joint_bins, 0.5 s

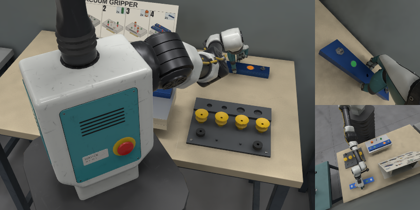R joints 31 43 32 17 -40 13, 411 -738 19, -14 -15 -98, 74 -67 0, 44, tips 15 15 124, 24 75 125, 6 75 125, -10 41 57, -22 41 51. Torso joints 434. Base. Camera -542 109 938, 66 -33 -68, -45 -89 -1

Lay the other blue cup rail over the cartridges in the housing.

73 148 212 143 90 167 79 128 128 128 128 128 128 128 128 128 128 129 127 128 128 128 128 128 128 128
